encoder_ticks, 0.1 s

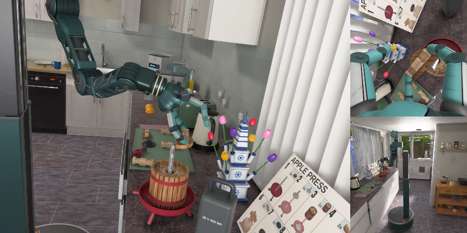R joints 64 39 75 55 -57 130, 479 -510 1160, 57 -20 -80, -75 26 -60, 84, tips 0 -49 153, 44 25 153, -44 25 153. Torso joints 836. Base. Camera 167 -1250 1452, 31 90 -30, 95 -29 12
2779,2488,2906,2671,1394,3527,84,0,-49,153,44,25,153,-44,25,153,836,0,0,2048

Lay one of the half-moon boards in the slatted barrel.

2783,2465,2860,2714,1433,3455,69,0,-49,153,29,17,151,-29,16,150,836,0,0,2048
